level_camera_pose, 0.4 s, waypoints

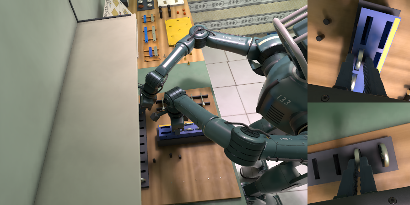R -165 910 711, -42 90 -3, -7 0 100, 7. L 2 865 560, 0 100 0, -6 0 100, 17. Base. Camera 969, -8 77 63, 99 11 0
R459728428458590497493500600007 L501716390500600500494500600017 B500500500

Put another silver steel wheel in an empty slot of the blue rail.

R460718427457590497493500600000 L498711386498600500494500600023
